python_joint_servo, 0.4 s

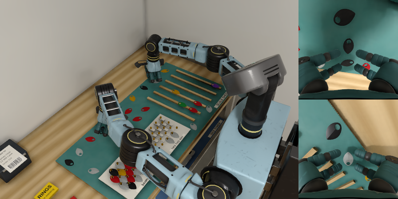R joints 87 43 -89 50 90 -87 52, 603 -387 20, 2 3 -100, 71 -71 -1, 25, tips 19 -22 109, 19 20 109, -19 21 109, -19 -21 109. L joints 94 -6 -104 36 -78 83 137, 598 2 31, 4 1 -100, -10 99 1, 29, tips 19 22 109, 19 -23 110, -19 -22 109, -19 21 109. Torso joints 636. Base. Camera 6 647 1023, 37 -62 -69, -87 -50 -2
right.servo_j([1.521, 0.745, -1.550, 0.871, 1.573, -1.513, 0.910])
right.gripper.move(0.025)
right.move_thumb(0.019, -0.022, 0.109)
right.move_index(0.019, 0.020, 0.109)
right.move_middle(-0.019, 0.021, 0.109)
right.move_ring(-0.019, -0.021, 0.109)
left.servo_j([1.636, -0.110, -1.817, 0.625, -1.360, 1.452, 2.394])
left.gripper.move(0.029)
left.move_thumb(0.019, 0.022, 0.109)
left.move_index(0.019, -0.023, 0.110)
left.move_middle(-0.019, -0.022, 0.109)
left.move_ring(-0.019, 0.021, 0.109)
torso.move(0.636)
base.move(0.000, 0.000, 0.000)

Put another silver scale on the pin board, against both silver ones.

right.servo_j([1.501, 0.746, -1.583, 0.870, 1.594, -1.468, 0.901])
right.gripper.move(0.024)
right.move_thumb(0.019, -0.020, 0.109)
right.move_index(0.019, 0.020, 0.110)
right.move_middle(-0.019, 0.020, 0.110)
right.move_ring(-0.019, -0.020, 0.108)
left.servo_j([1.637, -0.108, -1.816, 0.627, -1.360, 1.452, 2.394])
left.move_index(0.019, -0.022, 0.109)
left.move_ring(-0.019, 0.021, 0.108)
